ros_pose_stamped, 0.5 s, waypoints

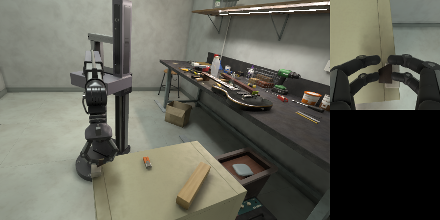R 647 631 53, 35 37 -86, 72 -69 0, 11, tips 18 -15 129, 18 12 128, -18 19 131, -18 -19 130. Camera 1011 1003 520, -84 -35 -42, -42 90 11
pose: {position: {x: 0.6475, y: 0.6311, z: 0.0534}, orientation: {x: -0.887, y: -0.381, z: -0.241, w: 0.102}}
gripper: {position: 0.0109}
thumb: {thumb_x: 0.0184, thumb_y: -0.0145, thumb_z: 0.1286}
index: {index_x: 0.0184, index_y: 0.0124, index_z: 0.1280}
middle: {middle_x: -0.0184, middle_y: 0.0188, middle_z: 0.1306}
ring: {ring_x: -0.0184, ring_y: -0.0188, ring_z: 0.1305}

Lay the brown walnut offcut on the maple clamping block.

pose: {position: {x: 0.6061, y: 0.7341, z: 0.0622}, orientation: {x: -0.837, y: -0.460, z: -0.260, w: 0.141}}
gripper: {position: 0.0122}
thumb: {thumb_x: 0.0184, thumb_y: -0.0149, thumb_z: 0.1289}
index: {index_x: 0.0184, index_y: 0.0132, index_z: 0.1280}
middle: {middle_x: -0.0184, middle_y: 0.0124, middle_z: 0.1275}
ring: {ring_x: -0.0184, ring_y: -0.0128, ring_z: 0.1275}
